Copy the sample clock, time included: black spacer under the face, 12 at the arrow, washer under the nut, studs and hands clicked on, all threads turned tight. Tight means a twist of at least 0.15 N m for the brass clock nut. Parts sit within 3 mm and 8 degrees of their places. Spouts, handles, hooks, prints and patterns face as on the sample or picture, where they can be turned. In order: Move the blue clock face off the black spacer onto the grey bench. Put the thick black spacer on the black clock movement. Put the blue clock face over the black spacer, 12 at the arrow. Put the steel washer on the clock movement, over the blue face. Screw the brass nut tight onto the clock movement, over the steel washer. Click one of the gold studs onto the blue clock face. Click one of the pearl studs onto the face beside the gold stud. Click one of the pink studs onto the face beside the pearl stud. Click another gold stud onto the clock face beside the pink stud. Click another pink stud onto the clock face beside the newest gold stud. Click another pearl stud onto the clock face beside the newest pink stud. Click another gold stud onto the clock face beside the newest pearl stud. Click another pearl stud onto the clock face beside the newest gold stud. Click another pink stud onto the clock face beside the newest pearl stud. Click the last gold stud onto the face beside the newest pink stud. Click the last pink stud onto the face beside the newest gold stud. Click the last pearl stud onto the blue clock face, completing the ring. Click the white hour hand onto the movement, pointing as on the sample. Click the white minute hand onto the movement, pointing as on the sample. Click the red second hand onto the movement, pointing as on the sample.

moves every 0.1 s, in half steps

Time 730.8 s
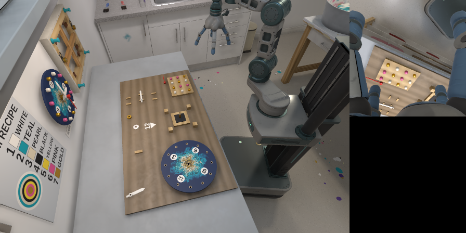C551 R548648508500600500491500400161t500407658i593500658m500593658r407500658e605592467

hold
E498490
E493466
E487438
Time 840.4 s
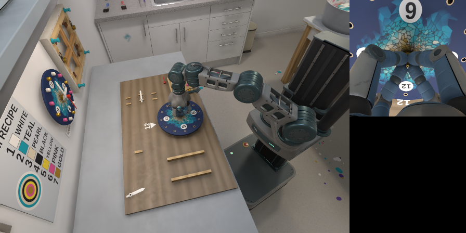C551 R497692413499600500452500412006t500487654i513500655m500513654r487500654e564625386

R500506500498618501500
R500506500498618499500e499502504
R499506498499618498500
R499506498500618500500
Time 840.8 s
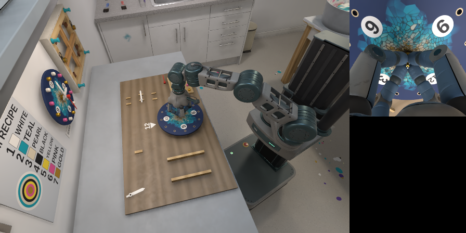C551 R497692413500600500401500488006t500487654i513500655m500513654r487500654e564624386

R500506500500618500500
R500504500498618501500e501504504
R500504500498618501500
R500504500500618500500
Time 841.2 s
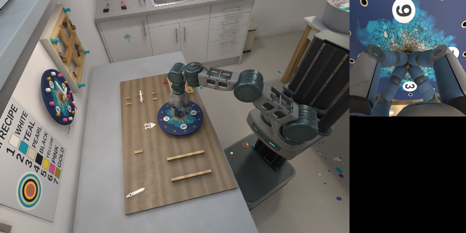C551 R497692413499600500425499567006t500487654i513500655m500513654r487500654e564624386

R499504498500618500500e497500497
R500504500500618500500
R500504500498616501500
R500504500498616501500e502508506
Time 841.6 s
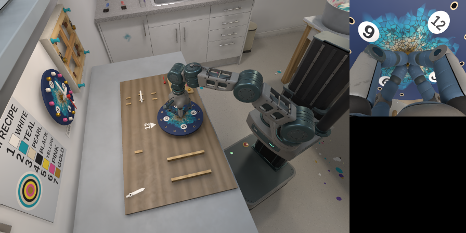C551 R497692413500600501500499600006t500487654i513500655m500513654r487500654e564623385

R500504500500618500500
R500504500500618500500
R500504500500618500500
R500504500500616500500e501506502
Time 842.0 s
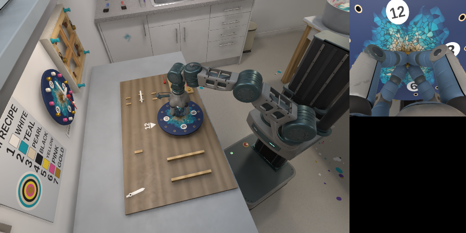C551 R497692413501600500575499566006t500487654i513500655m500513654r487500654e563624386

R500504500500612500500
R500504500500606500500
R500504500500586500500
R500504500500560500500
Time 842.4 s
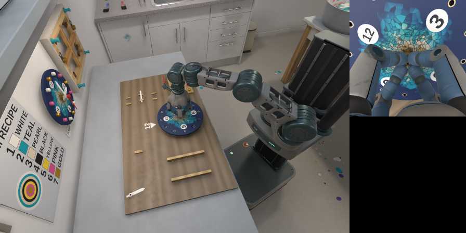C551 R497692413501600500600499498006t500487654i513500655m500513654r487500654e563624386

R500504500500532500500
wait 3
Rt500511494i480500488m500481488r519500488
Rt500503498i492500495m500492495r508500495
Rt500493502i506500501m500506501r494500501
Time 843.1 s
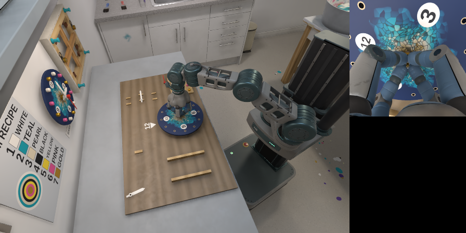C551 R497692413501600500599499484006t500487654i513500655m500513654r487500654e563623386

Rt500489503i511500503m500511503r489500503
Rt500487504i513500504m500513504r487500504
Ri512500504m500511504r488500504
Rt500498500i506500501m500504501r495500501
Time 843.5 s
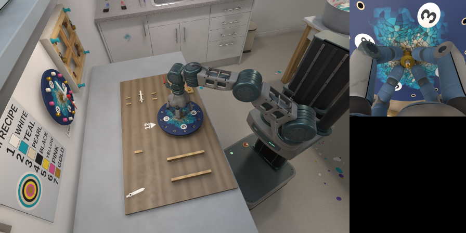C551 R497692413501600500599499484030t500475658i524500658m500524657r476500658e563624386

Rt500501500i501500500r499500500
R500500500500488500500i498500499m500499499r502500499
R499500498500464500500m500499500r502500500e503504497
R500500500500436500500
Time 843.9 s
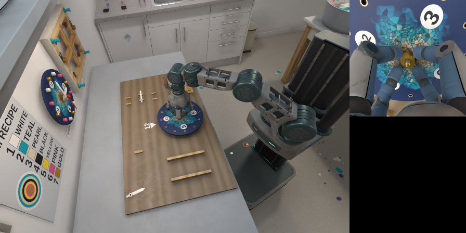C551 R497692413501600500600499495029t500476658i525500658m500524657r475500657e564624386

R500498500500410500500
R500498500500394500500e501500498
R500500500500386500500
R502502499500384500500e502502499
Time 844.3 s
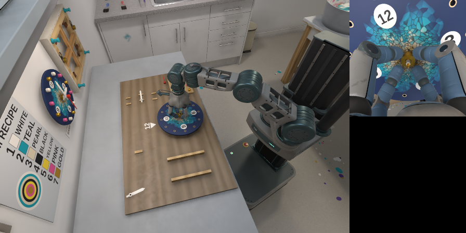C551 R497692413501600500578499563029t500476658i524500658m500524658r476500658e564624386

R500500500500384500500
R500500500500384500500e502502499
R500500500500384500500
R501500502500384500500
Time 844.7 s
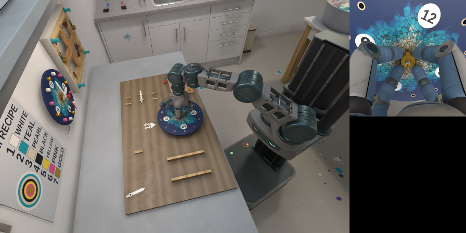C551 R497692413500600500505499600029t500476658i524500658m500524658r476500658e564624385

R501500502500384500500e499502502
R500500500500384500500
R499500498500384500500
R500500500500384500500e501504502
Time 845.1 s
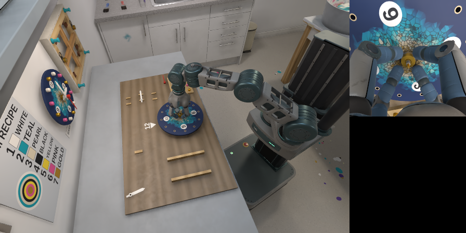C551 R497692413500600500429500570029t500476658i524500657m500524658r476500658e564623386

R498500501500384500500
R500500500500384500500
R500500500500384500500
R500500500500384500500
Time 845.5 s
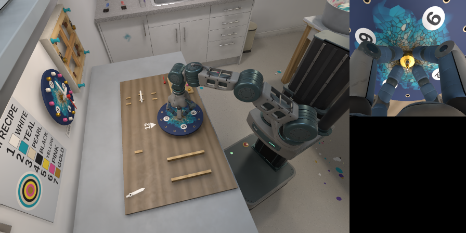C551 R497692413499600500400499493029t500476658i524500657m500524658r476500658e564624386

R500500500502384499500e499512498
R500500500502384499500
R501502498500384500500
R501500502500384500500e501508502
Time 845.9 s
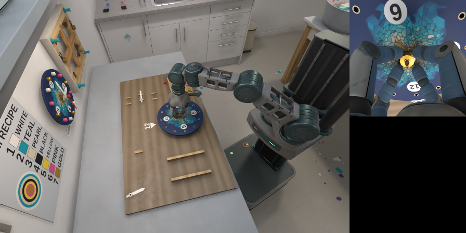C551 R497692413500600500439499421029t500476658i524500657m500524658r476500658e564625386

R501500502500384500500
R500500500500384500500
R500498500500384500500
R500500500500386500500e500514500
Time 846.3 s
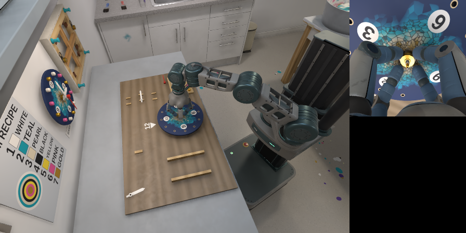C551 R497692413500600499519499402029t500476658i524500657m500524658r476500658e564627387

R500500500500390500500
R500500500500406500500
R500500500500428500500
R500500500500454500500t500506500i495500500m500495500r506500500
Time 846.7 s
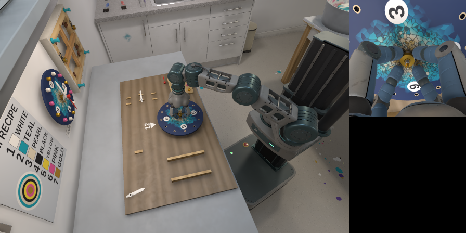C551 R497692413501600499576499435029t500476658i524500657m500524658r476500658e564630387

hold
R500500500500496500500t500506500i495500500m500494500r506500500
Rt500501500i495500500m500494500r506500500
Rt500500499i495500500m500499500r501500499
R500502500500500500500t500508496i492500496m500491495r510500495
